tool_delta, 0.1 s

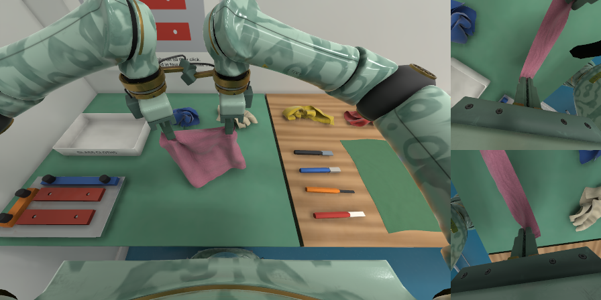R 9 293 275, -1 100 -1, -5 1 100, 2. L -138 281 247, 0 100 0, 44 0 -90, 2. Base. Head 0 55. Camera 1291, 0 82 57, 100 0 0

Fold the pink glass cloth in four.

R494500480500500509503 L506489483500500509503 B500500500 E499500
